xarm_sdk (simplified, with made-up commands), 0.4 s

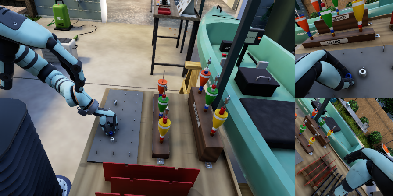R 408 -229 446, 0 0 -100, 100 0 0, 81, tips 13 -10 103, 18 89 104, 3 90 105. L 486 43 14, 17 -47 -87, -94 -34 0, 5, tips 13 -23 105, 14 -46 106, 5 -37 62. Base. Camera 515 -477 616, 15 76 -63, 99 -14 7
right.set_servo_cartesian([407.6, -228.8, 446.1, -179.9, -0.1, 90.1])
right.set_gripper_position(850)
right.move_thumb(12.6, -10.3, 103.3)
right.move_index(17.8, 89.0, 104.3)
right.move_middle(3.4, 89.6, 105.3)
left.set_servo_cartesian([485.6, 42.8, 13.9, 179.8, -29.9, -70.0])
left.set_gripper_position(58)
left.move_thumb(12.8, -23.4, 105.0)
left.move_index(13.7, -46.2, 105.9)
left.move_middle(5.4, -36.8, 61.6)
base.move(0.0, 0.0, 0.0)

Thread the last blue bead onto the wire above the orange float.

right.set_servo_cartesian([407.5, -228.7, 446.2, -179.9, -0.1, 90.1])
left.set_gripper_position(0)
left.move_thumb(13.8, -36.6, 101.1)
left.move_index(15.8, -34.8, 101.4)
left.move_middle(5.4, -36.8, 57.4)
base.move(-0.1, -0.2, 0.0)
